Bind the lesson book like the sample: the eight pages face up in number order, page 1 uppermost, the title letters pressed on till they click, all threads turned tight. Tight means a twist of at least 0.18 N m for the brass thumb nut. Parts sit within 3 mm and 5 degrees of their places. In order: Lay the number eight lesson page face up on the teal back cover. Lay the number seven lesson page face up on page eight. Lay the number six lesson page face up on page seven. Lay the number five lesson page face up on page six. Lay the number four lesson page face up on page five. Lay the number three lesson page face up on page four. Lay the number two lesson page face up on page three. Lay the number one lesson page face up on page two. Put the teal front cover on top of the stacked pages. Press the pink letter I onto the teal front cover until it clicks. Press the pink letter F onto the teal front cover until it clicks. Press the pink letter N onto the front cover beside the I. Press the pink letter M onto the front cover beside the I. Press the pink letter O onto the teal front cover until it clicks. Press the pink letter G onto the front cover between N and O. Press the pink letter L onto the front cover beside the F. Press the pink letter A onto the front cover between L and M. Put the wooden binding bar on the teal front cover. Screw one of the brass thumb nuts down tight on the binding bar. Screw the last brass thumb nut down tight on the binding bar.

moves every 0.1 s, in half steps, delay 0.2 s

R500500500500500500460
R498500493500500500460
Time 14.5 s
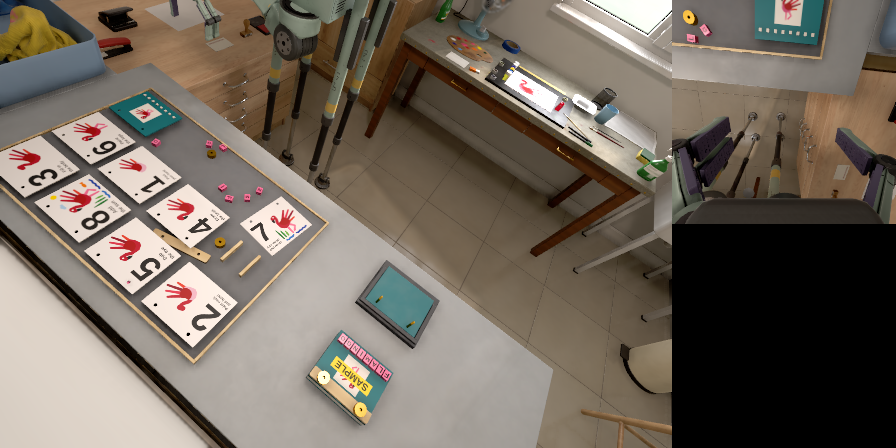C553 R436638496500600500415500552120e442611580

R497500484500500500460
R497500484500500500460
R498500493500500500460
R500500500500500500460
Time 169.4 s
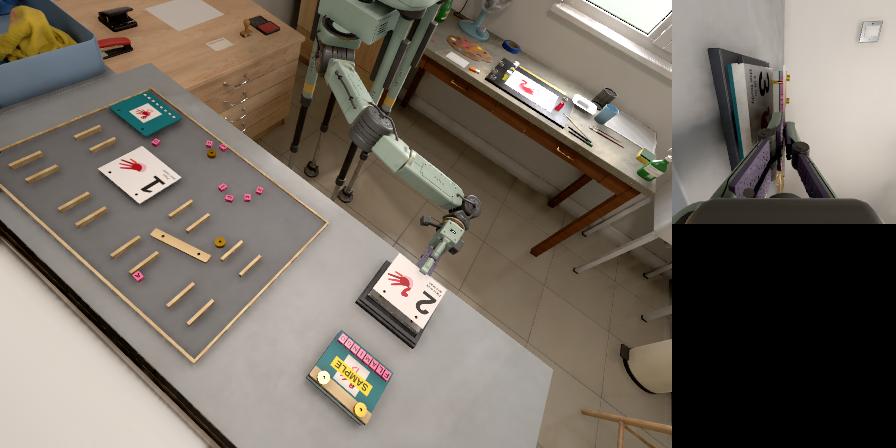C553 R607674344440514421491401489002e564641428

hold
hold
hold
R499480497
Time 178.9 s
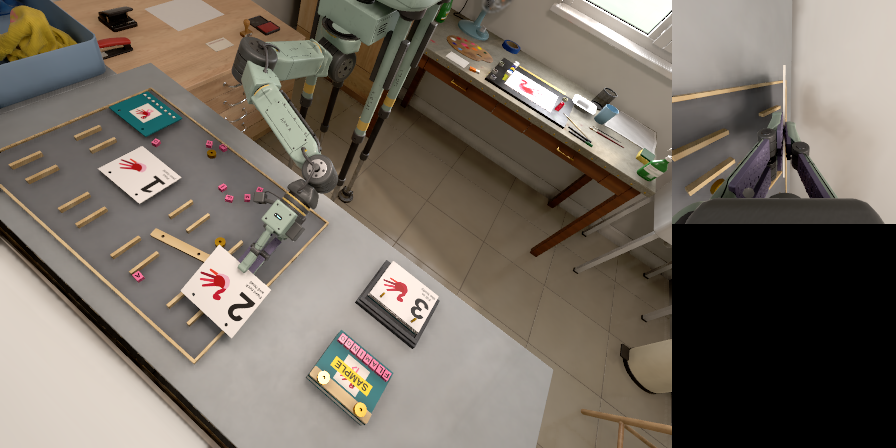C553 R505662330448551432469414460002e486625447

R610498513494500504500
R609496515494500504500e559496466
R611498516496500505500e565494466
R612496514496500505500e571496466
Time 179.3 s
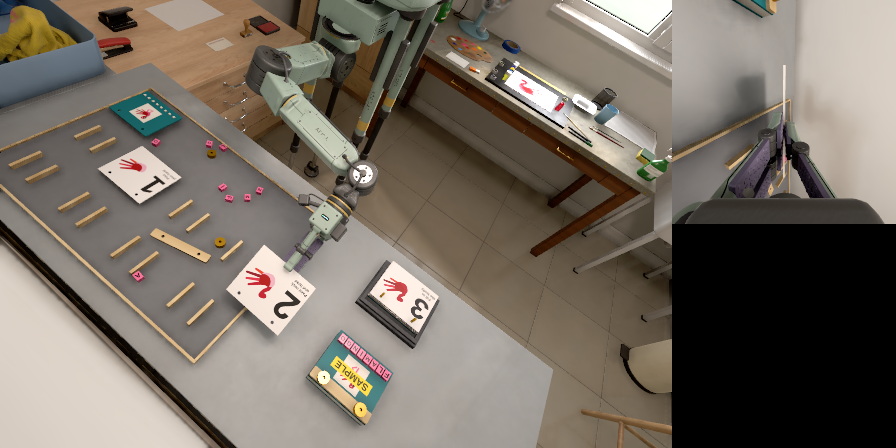C553 R525661332447547430471412463002e497625440

R608496513494500504500e573500468
R612496514494500504500e578502470
R609496515494500504500
R613498517494500504500
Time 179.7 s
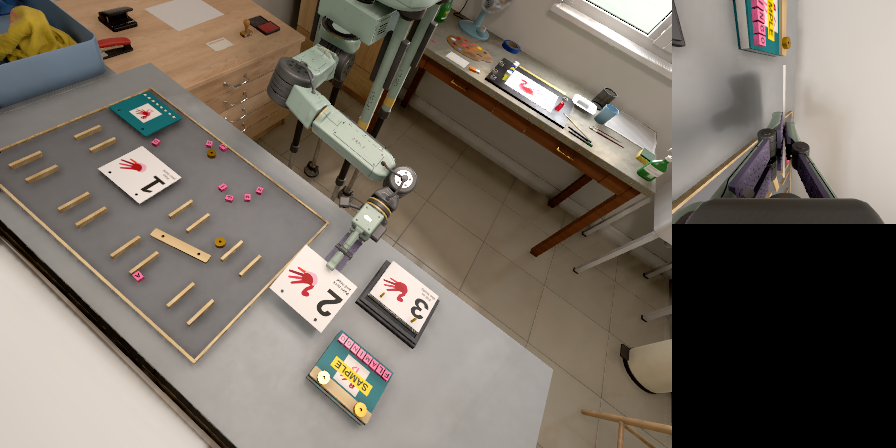C553 R549661335445543428474410466002e512624433

R609498515494500504500
R614500515492500504500e597510483
R610502513492500506500e600510489
R609506515488498509500e603518492
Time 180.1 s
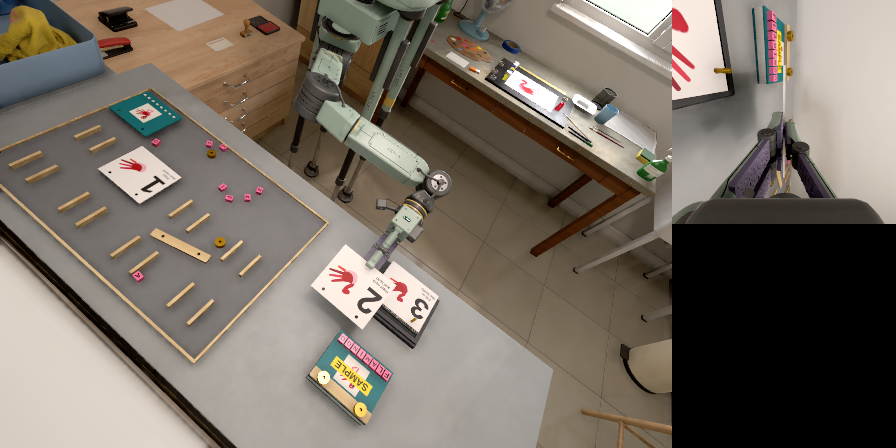C553 R572660338443538427477408470002e532627428

R609514515483500511500e606526499
R603526513479500516500
R595534512477498517500
R565542508483498511500
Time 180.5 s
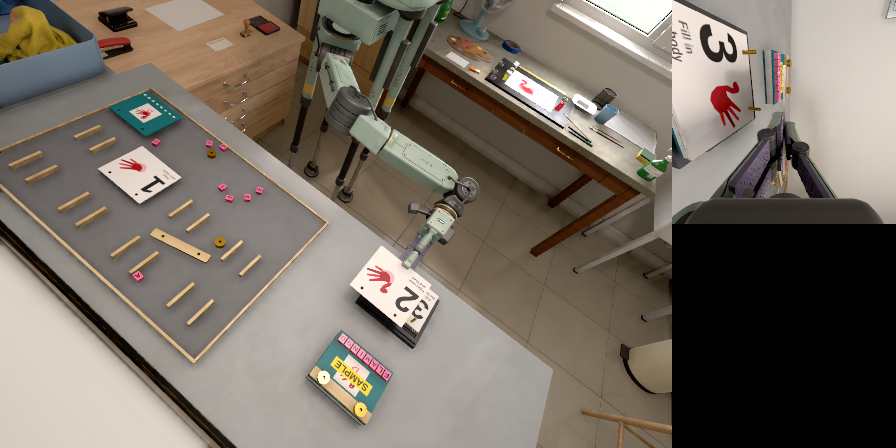C553 R595662341441527424483404479002e554632427

R534546506492498506500
R508530501497500503500
hold
hold
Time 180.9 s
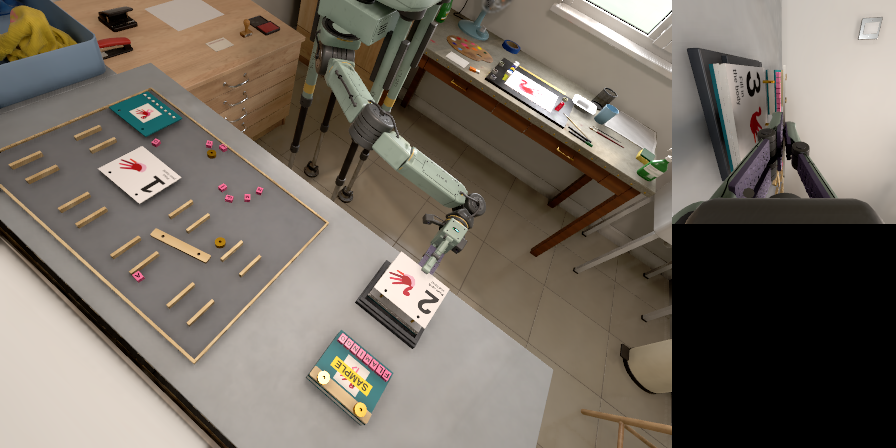C553 R607671343440514421491401489002e565640428

hold
R502506501
R503514503502500501500
R503520503
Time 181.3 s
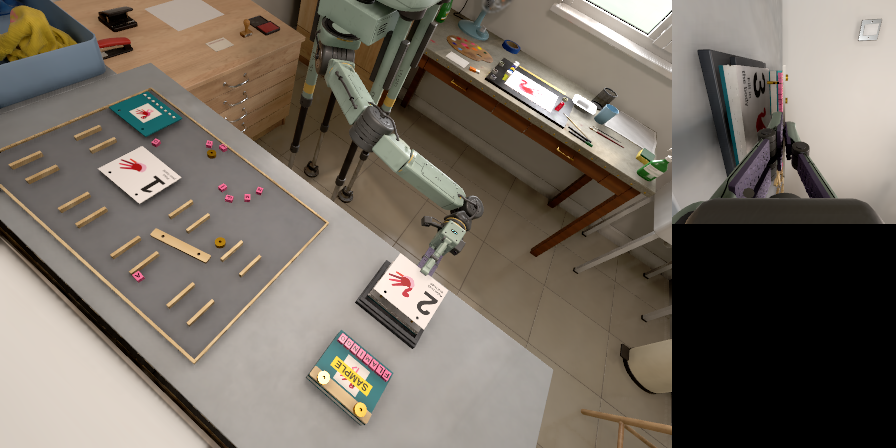C553 R607671342440514422491401489002e565640428

R502520501
R500524500
R500528500
R500518500e504504501
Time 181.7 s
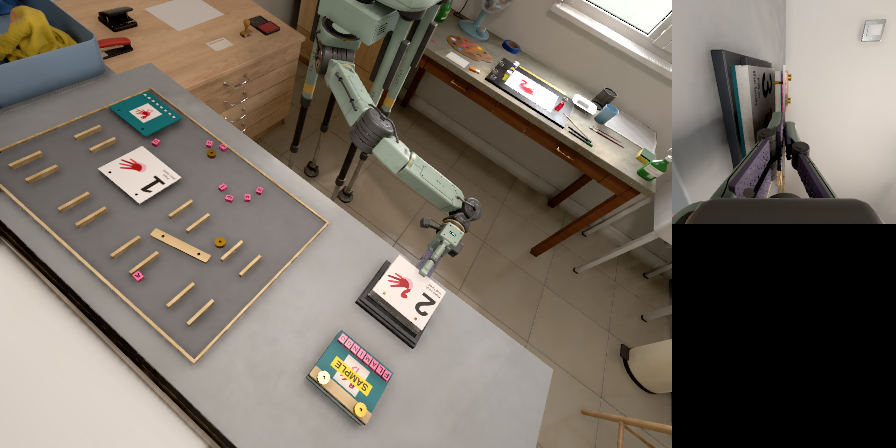C553 R607675343440515422491401488002e566643428

hold
hold
hold
R498500495
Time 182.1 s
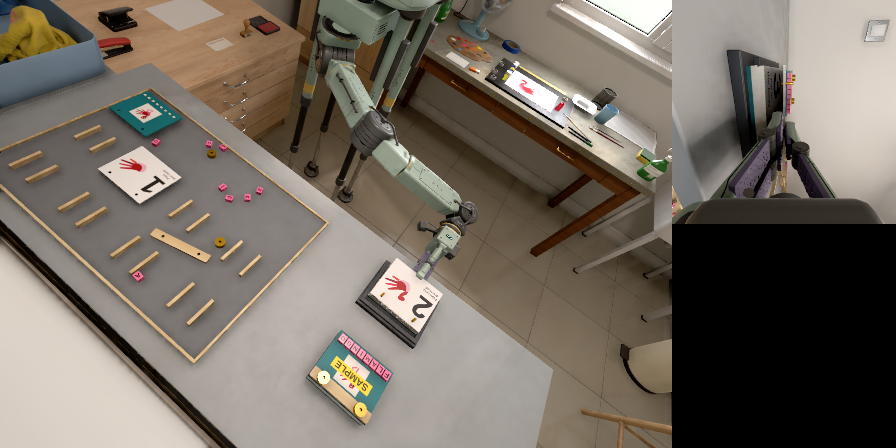C553 R607678343440515422491401488002e566643428

R494500492
R491500488
R491500490
R494500494
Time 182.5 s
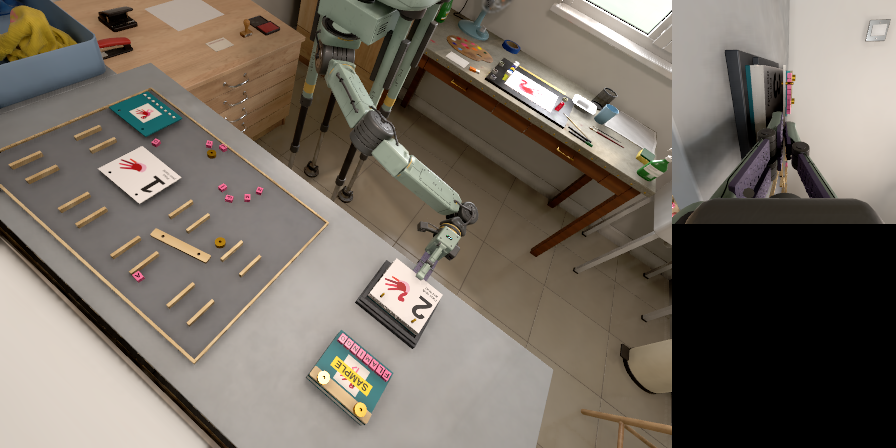C553 R607678342440515422491401488002e566644428

hold
hold
R499502497500500500510
R499502497500500500507
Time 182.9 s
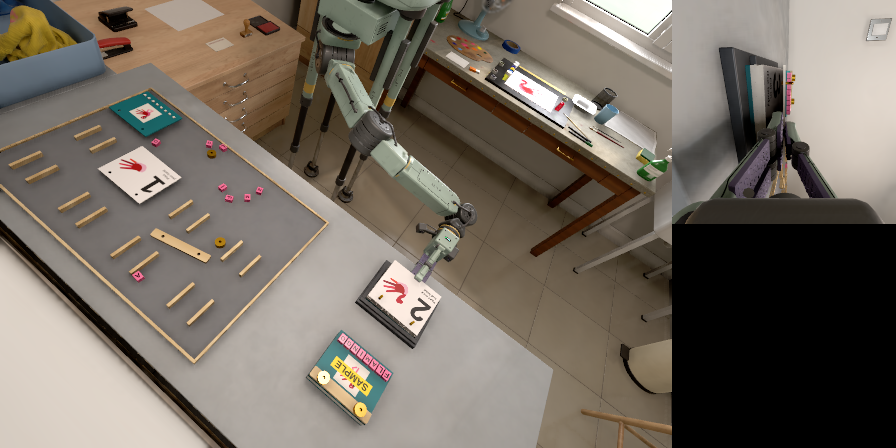C553 R606678341440515422491401488002e565644428

hold
hold
R503498503
R504498508
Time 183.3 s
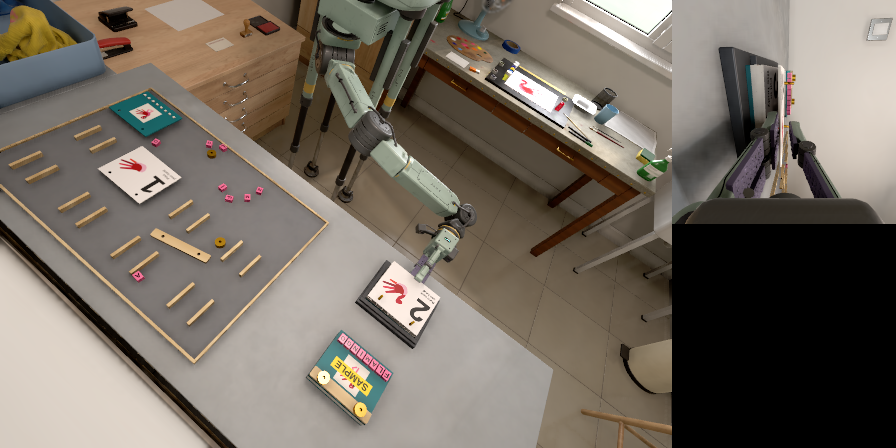C553 R606678341440515422491401488013e565644428

R509500512
R510500514
R511488517503500497507
R509464518509500493500
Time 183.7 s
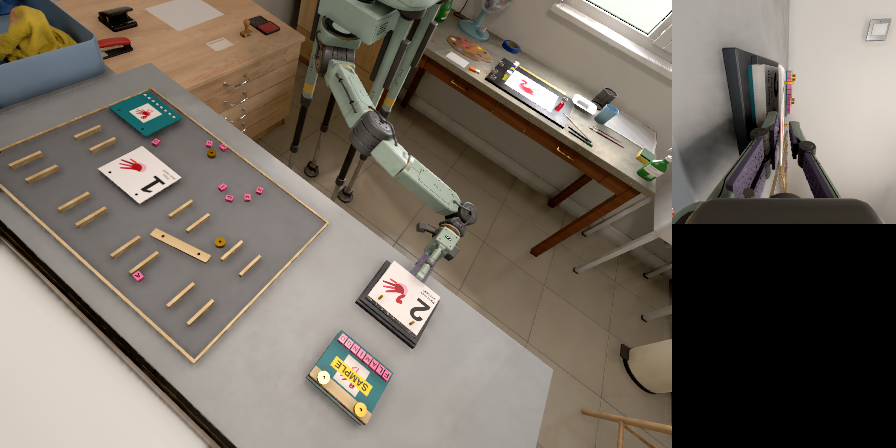C553 R607678343440515422491401488013e566644428

R485442518512500489500
R447436517515500488500e423436490
R415442519517500489500
R401452522516500491500
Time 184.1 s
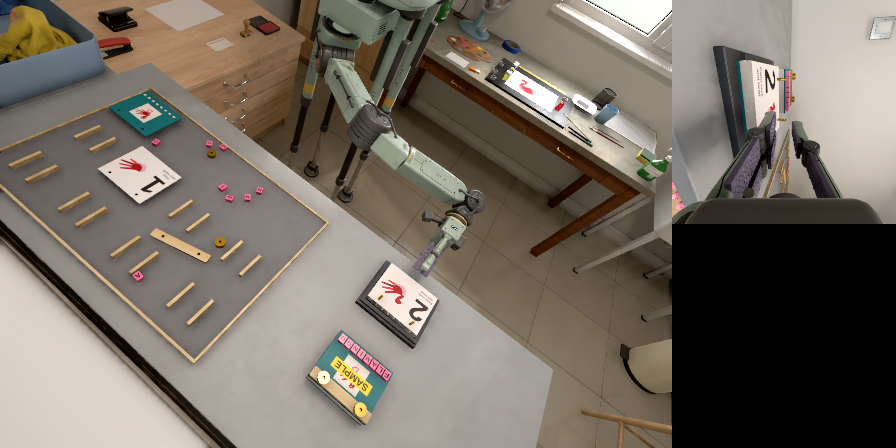C553 R604669347441525423485403480020e557635427

R393466528514502490500
R392482534510502491500e382466511
R389494539508502494500
R394502543508502496500
